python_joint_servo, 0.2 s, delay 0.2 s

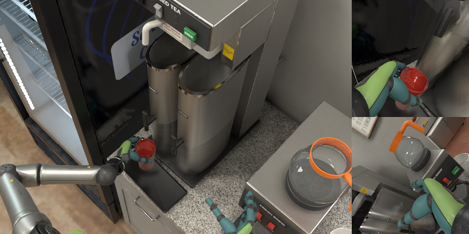R joints 69 33 -24 141 38 -98 142, 462 -102 1393, 57 82 0, 81 -57 -18, 96, tips 15 -12 123, 21 106 124, 4 106 125, -13 107 122, -28 104 102. L joints 23 69 -43 124 2 -61 142, 556 329 991, 70 -40 -59, -52 -85 -5, 73, tips 17 1 125, 20 -88 126, 5 -85 126, -12 -84 122, -28 -86 109. Camera 47 -262 2442, 41 35 -84, 67 -74 2
right.servo_j([1.204, 0.573, -0.414, 2.457, 0.655, -1.707, 2.478])
right.gripper.move(0.096)
right.move_thumb(0.015, -0.012, 0.123)
right.move_index(0.021, 0.106, 0.124)
right.move_middle(0.004, 0.106, 0.125)
right.move_ring(-0.013, 0.107, 0.122)
right.move_little(-0.028, 0.104, 0.102)
left.servo_j([0.403, 1.205, -0.749, 2.159, 0.037, -1.057, 2.486])
left.gripper.move(0.073)
left.move_thumb(0.017, 0.001, 0.125)
left.move_index(0.020, -0.088, 0.126)
left.move_middle(0.005, -0.085, 0.126)
left.move_ring(-0.012, -0.084, 0.122)
left.move_little(-0.028, -0.086, 0.109)

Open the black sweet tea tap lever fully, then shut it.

left.servo_j([0.403, 1.205, -0.748, 2.158, 0.038, -1.057, 2.486])
left.gripper.move(0.096)
left.move_thumb(0.016, 0.011, 0.123)
left.move_index(0.020, -0.103, 0.125)
left.move_middle(0.004, -0.105, 0.125)
left.move_ring(-0.012, -0.104, 0.122)
left.move_little(-0.028, -0.100, 0.104)
